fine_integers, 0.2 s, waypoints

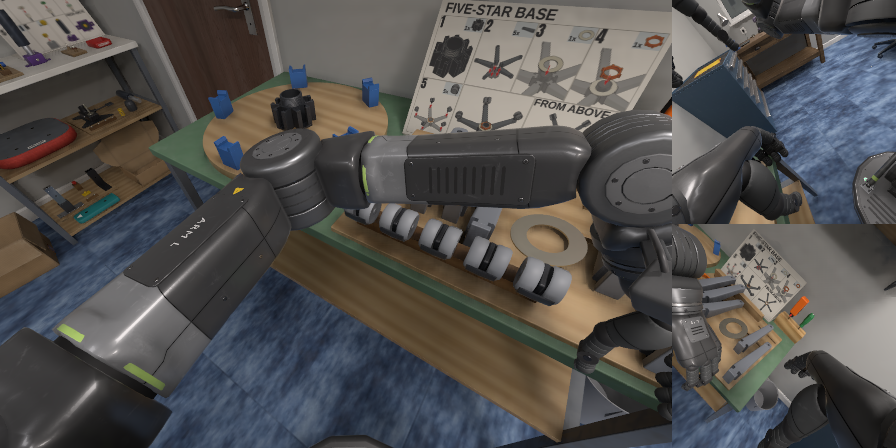R 329 -362 254, 0 0 -100, 100 0 0, 96, tips 15 -12 123, 21 106 124, 4 106 125, -13 107 122, -28 104 102. L 326 -191 97, -19 5 -98, 20 98 1, 52, tips 15 -13 124, 21 -80 126, 4 -81 125, -12 -81 122, -28 -83 110. Base. Head 22 39. Camera 161 29 431, 60 29 -74, 36 -93 -7
32886,-36232,25391,22220,22184,68,9600,1494,-1205,12306,2112,10567,12423,394,10634,12532,-1255,10670,12162,-2815,10437,10222,32562,-19125,9705,-2904,-29345,-463,5193,1512,-1339,12440,2093,-8012,12558,411,-8053,12540,-1238,-8120,12162,-2751,-8284,10959,0,0,0,3800,6757

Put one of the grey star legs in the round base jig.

32822,-36183,25421,22233,22230,-15,9600,1492,-1200,12307,2112,10562,12425,393,10631,12533,-1256,10666,12164,-2816,10434,10224,32531,-19095,9734,-2911,-29347,-451,5213,1523,-1342,12446,2091,-8030,12559,405,-8128,12535,-1241,-8116,12160,-2744,-8312,10951,8689,-5808,-331,3707,6718
